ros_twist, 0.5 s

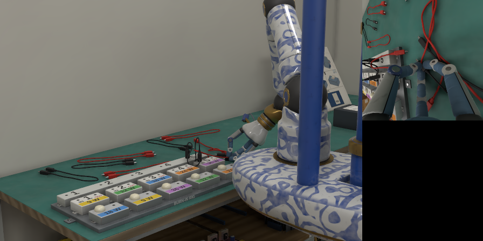R 430 -127 14, 50 46 -73, -54 -50 -68, 6, tips 0 -10 145, 11 3 145, -10 2 145. Base. Camera -800 1243 599, 71 -66 -24, -68 -73 -2

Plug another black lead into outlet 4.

twist: {linear: {x: -0.003, y: -0.003, z: 0.010}, angular: {x: 0.00, y: 0.00, z: 0.00}}
gripper: {position: 0.026}
thumb: {thumb_x: 0.000, thumb_y: -0.063, thumb_z: 0.027}
index: {index_x: 0.062, index_y: 0.038, index_z: 0.037}
middle: {middle_x: -0.066, middle_y: 0.041, middle_z: 0.039}
cmd_vel: {linear: {x: 0.000, y: 0.000}, angular: {z: 0.000}}
